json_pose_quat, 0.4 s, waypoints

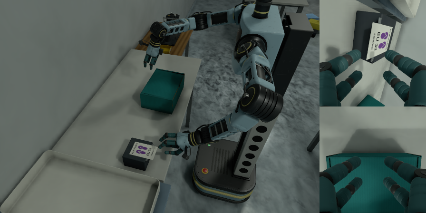R 571 -11 989, 26 -1 -97, -5 -100 0, 33, tips 18 -25 131, 19 25 131, -19 25 131, -19 -25 131. L 354 452 871, 84 7 -54, 52 17 84, 34, tips 19 25 131, 19 -25 131, -19 -24 131, -19 25 131. Base. Camera 192 1078 1709, 21 -71 -68, -96 -28 -1
{"right": {"position": [0.571, -0.011, 0.989], "rotation": [0.004, 0.991, -0.023, 0.129], "gripper": 0.033, "thumb": [0.018, -0.025, 0.131], "index": [0.019, 0.025, 0.131], "middle": [-0.019, 0.025, 0.131], "ring": [-0.019, -0.025, 0.131]}, "left": {"position": [0.354, 0.452, 0.871], "rotation": [0.347, 0.552, 0.681, 0.335], "gripper": 0.034, "thumb": [0.019, 0.025, 0.131], "index": [0.019, -0.025, 0.131], "middle": [-0.019, -0.024, 0.131], "ring": [-0.019, 0.025, 0.131]}, "base": [0.000, 0.000, 0.000]}

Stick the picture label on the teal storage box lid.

{"right": {"rotation": [0.005, 0.991, -0.023, 0.129]}, "left": {"position": [0.352, 0.479, 0.834], "rotation": [0.453, 0.543, 0.543, 0.453], "middle": [-0.019, -0.025, 0.131]}}
